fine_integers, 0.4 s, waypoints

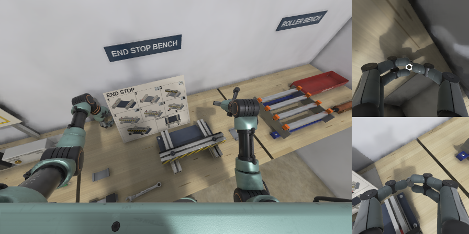R 590 -249 1036, 70 -2 -72, -14 -98 -11, 6, tips 0 -14 130, 12 8 130, -12 9 131. L 597 401 862, 15 -19 -97, 89 -40 22, 3, tips 0 11 128, 12 -10 130, -12 -7 130. Base. Head 0 54. Camera 127 1 1572, 58 0 -81, 0 -100 0
59004,-24944,103649,-28558,2698,-11615,569,0,-1402,12984,1152,838,13028,-1152,916,13105,59664,40086,86225,24442,15541,344,254,0,1137,12847,1152,-957,12989,-1152,-698,12954,0,0,0,-10,9478

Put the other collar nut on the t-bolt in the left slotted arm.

58955,-24947,103690,-28557,2693,-11636,0,0,-1081,12848,1152,736,13006,-1152,352,12809,56896,43595,95474,26934,12441,5292,0,0,873,12749,1151,-583,12782,-1151,-466,12815,3,-1,-1,-31,9469
